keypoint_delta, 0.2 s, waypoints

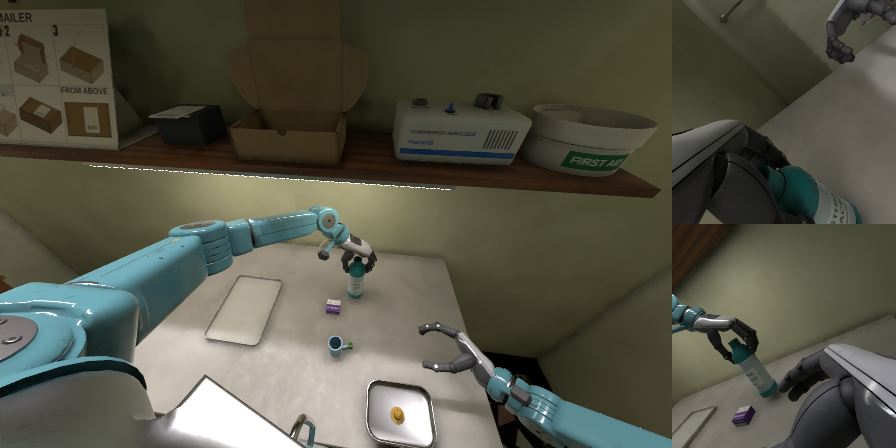R 222 584 233, -95 28 17, 18 1 98, 65, tips 15 6 124, 21 87 126, 4 87 125. L 69 562 457, 0 100 0, -100 0 -7, 45, tips 16 -15 124, 21 -75 125, 4 -75 125. Base. Camera 1514, 0 64 77, 100 0 0

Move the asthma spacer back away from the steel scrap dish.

R500500500500500500500500500t500500500i500500500m500499501 L492500540520500484481500516t503465490i499522494m501513496 B500500500
